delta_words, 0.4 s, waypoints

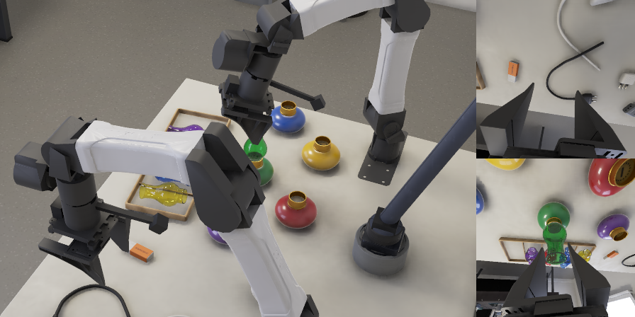R 76 983 1239, -28 96 -1, 8 1 -100, 43. L -166 992 890, 5 100 3, -40 5 -92, 75. Camera 1100, 3 65 76, 100 -4 0

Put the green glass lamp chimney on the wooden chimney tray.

R down 2 tipaway 0 close 3
